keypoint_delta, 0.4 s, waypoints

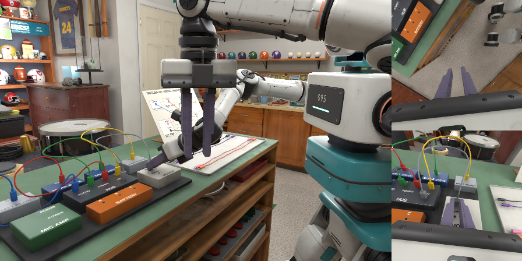R -138 308 805, -67 56 48, 59 1 81, 14. L 4 152 478, 0 100 0, 98 0 19, 25. Base. Camera 380, 0 23 97, 100 -1 0

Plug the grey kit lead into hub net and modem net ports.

R497498501497504491510503509 L497501512492500490513501495 B500500500
